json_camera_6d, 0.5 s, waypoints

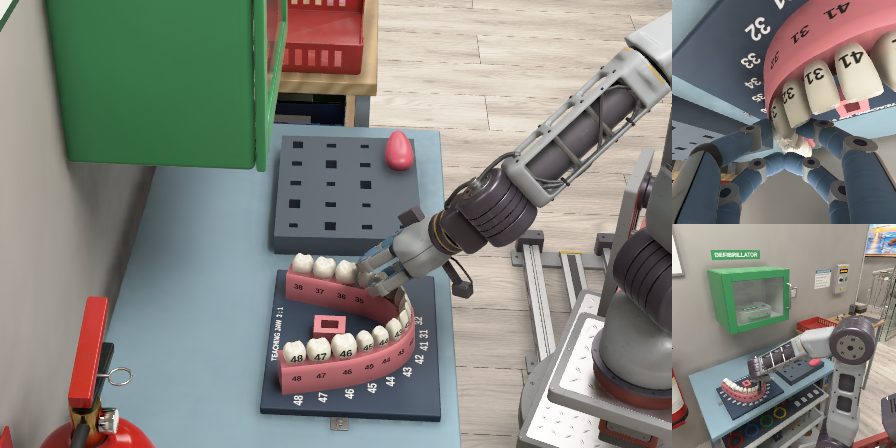R 56 66 1599, -59 35 73, -57 46 -68, 16, tips 17 -16 146, 18 16 146, -18 5 143, -18 -5 143. Base. Camera 1100, 3 -80 -60
{"arm": {"position": [0.056, 0.066, 1.599], "rotation": [0.573, 0.816, 0.077, -0.570, 0.464, -0.678], "gripper": 0.016, "thumb": [0.017, -0.016, 0.146], "index": [0.018, 0.016, 0.146], "middle": [-0.018, 0.005, 0.143], "ring": [-0.018, -0.005, 0.143]}, "base": [0.000, 0.000, 0.000]}

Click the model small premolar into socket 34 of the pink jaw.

{"arm": {"position": [0.056, 0.063, 1.598], "rotation": [0.572, 0.816, 0.082, -0.570, 0.467, -0.676], "gripper": 0.027, "thumb": [0.017, -0.023, 0.146], "index": [0.018, 0.023, 0.146], "middle": [-0.018, 0.015, 0.144], "ring": [-0.018, -0.015, 0.144]}, "base": [0.000, 0.000, 0.000]}
